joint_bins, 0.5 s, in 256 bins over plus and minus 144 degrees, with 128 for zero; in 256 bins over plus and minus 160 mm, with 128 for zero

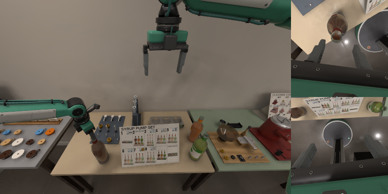R joints 137 33 -103 100 -50 97 -115, 486 -126 710, 0 0 -100, 0 -100 0, 110. L joints 108 47 -124 112 94 -66 11, 533 245 332, 0 0 -100, -76 -64 0, 62. Torso joints 770. Base. Head -8 36. Camera 142 -12 856, 79 -12 -60, -14 -99 0

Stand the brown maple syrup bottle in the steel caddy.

128 128 128 128 128 128 128 255 125 127 128 126 126 130 127 144 128 128 128 128 128 128
